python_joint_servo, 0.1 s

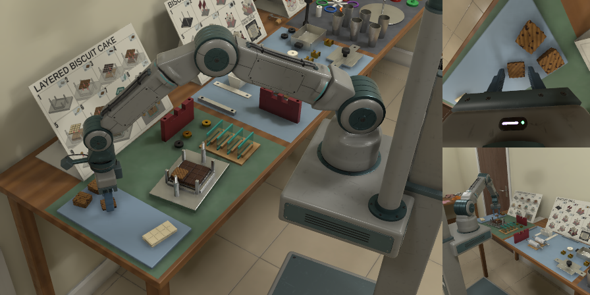R joints -25 61 8 71 -9 48 -8, 609 321 830, 0 1 -100, 69 -73 -1, 50. Torso joints 555. Base. Camera -145 1244 1982, 32 -70 -64, -91 -42 1
arm.servo_j([-0.445, 1.062, 0.144, 1.244, -0.159, 0.844, -0.135])
arm.gripper.move(0.050)
torso.move(0.555)
base.move(0.000, 0.000, 0.000)

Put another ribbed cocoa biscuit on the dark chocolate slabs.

arm.servo_j([-0.446, 1.070, 0.143, 1.242, -0.159, 0.836, -0.134])
